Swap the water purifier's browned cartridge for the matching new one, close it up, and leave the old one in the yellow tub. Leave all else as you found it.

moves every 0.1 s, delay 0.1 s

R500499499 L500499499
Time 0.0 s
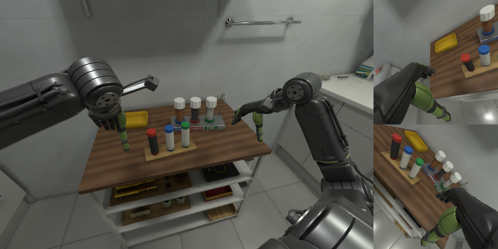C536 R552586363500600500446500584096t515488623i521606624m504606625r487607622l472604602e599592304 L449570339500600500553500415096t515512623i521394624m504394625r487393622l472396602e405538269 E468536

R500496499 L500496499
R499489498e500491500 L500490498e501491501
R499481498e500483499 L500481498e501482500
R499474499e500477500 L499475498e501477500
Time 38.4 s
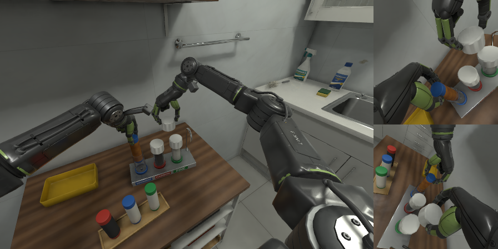C536 R478589382500600499402500481051t515514624i524579625m506580625r490543556l478541551e555556341 L446591365500600500516500401029t515476624i524432625m506432625r491460559l479460553e411552274 E468536

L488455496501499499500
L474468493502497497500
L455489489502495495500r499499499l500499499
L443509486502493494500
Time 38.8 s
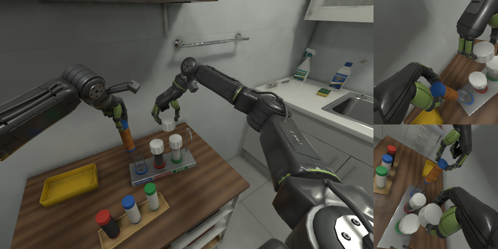C536 R478589382500600499402500481051t515514624i524579625m506580625r490543556l478541551e554556341 L434579363504600502520501402029t515476624i524432625m506432625r490459557l479460552e404547270 E468536

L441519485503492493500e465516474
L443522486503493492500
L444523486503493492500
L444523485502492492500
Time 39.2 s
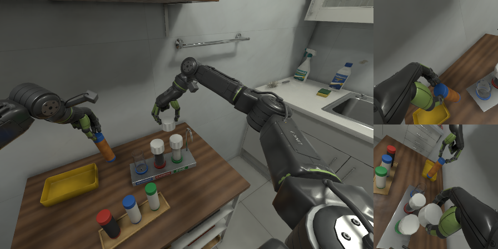C536 R479589383500600499402500481051t515514624i524579625m506580625r490543556l478541551e555556341 L410588357515599507531502405000t516454618i522444622m506443621r490458556l479459551e390555258 E468536

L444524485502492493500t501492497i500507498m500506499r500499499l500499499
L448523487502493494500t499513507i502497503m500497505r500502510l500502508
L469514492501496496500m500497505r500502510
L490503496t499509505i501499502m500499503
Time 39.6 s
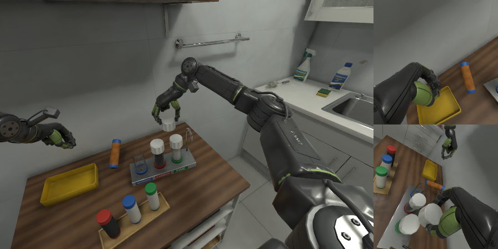C536 R479589383500600499402500481051t515514624i524579625m506580625r490543556l478541551e555556342 L390597353523597512540501409003t516461623i524442625m506443625r490460564l478461557e384563249 E468536

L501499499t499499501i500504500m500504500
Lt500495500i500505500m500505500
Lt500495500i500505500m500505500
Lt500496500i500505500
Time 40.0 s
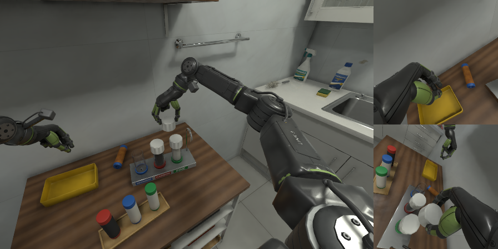C536 R479589383500600499402500481051t515514624i524579625m506580625r490543556l478541551e555556341 L390597353523597511540501409000t515460624i524446625m506447625r490460566l478461559e383563249 E468536

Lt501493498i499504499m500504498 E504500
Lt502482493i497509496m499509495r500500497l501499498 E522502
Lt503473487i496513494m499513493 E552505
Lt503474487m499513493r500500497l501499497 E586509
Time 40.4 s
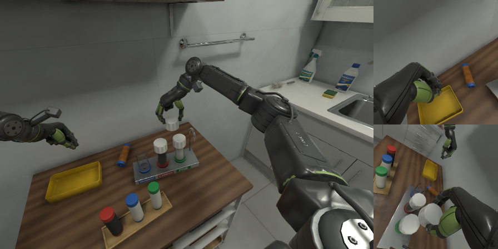C536 R491589384500600499401500489051t515514624i524579625m506580625r490543556l478541551e564556337 L400597361524597509533501406000t515455623i523449625m505451624r490460564l479460558e386563258 E472537

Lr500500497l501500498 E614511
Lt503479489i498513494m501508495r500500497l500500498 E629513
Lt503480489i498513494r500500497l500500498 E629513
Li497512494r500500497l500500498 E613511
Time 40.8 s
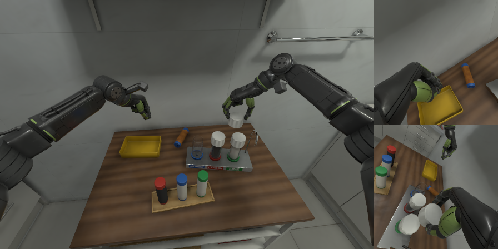C539 R567588368500600499408500539051t515514624i524579625m506580625r490543556l478541551e607555291 L477596393525597497482501402000t518453622i526448625m507454623r490460561l479460555e414561311 E502540

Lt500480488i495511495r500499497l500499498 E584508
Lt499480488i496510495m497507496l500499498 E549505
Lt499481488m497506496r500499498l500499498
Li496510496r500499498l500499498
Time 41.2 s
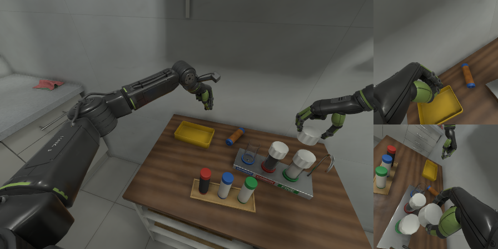C541 R603587343499600499423500564051t515514624i524579625m506580625r490543556l478541551e620555258 L524595393523597489455501411000t515443617i525452623m504457621r490459558l478459552e440561332 E518541

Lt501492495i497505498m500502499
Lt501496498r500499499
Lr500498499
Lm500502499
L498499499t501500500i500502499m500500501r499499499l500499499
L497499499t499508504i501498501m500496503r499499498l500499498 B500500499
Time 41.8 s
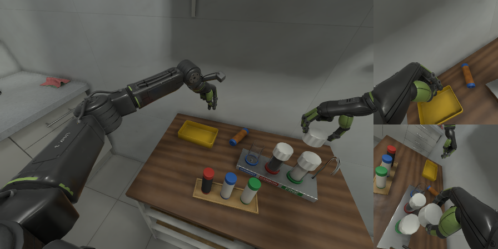C541 R604587342499600499423500564051t515514624i524579625m506580625r490543556l478541551e620555257 L525595392523597489454501411000t514441615i524453623m504458621r490457556l478458551e440561332 E519541

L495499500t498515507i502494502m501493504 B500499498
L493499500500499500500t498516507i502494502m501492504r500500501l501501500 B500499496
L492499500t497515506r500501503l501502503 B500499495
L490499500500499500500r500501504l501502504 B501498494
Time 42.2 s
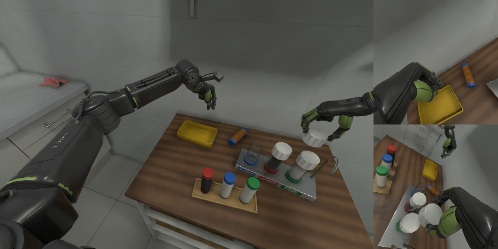C541 R604587342499600499423500564051t515514624i524579625m506580625r490543556l478541551e620555257 L523595393523597489455501411000t516443617i526450624m505456622r490457556l478458550e439561332 E519541

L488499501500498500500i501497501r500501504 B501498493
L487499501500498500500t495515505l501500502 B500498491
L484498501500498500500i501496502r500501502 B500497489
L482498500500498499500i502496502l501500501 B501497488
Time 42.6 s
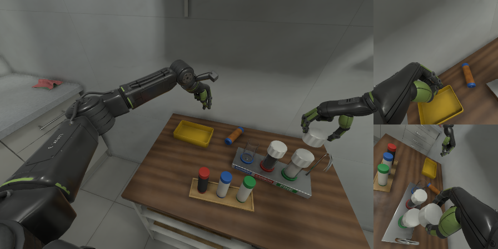C541 R604587342499600499423500564051t515514624i524579625m506580625r490543556l478541551e620555256 L518595394523597490457501410000t516444617i526450624m505456622r490458560l479459554e434561331 E519541

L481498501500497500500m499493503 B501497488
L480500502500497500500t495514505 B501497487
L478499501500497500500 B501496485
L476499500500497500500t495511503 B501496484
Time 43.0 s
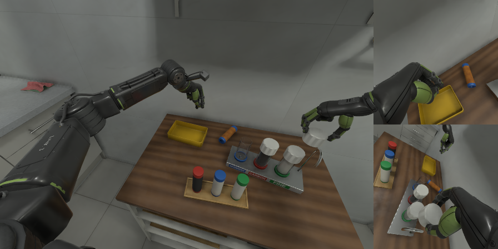C541 R604587342499600499423500564051t515514624i524579625m506580625r490543556l478541551e620555256 L509595395524597491461501408000t516450619i528446626m504453623r490459560l479460554e428562330 E519541

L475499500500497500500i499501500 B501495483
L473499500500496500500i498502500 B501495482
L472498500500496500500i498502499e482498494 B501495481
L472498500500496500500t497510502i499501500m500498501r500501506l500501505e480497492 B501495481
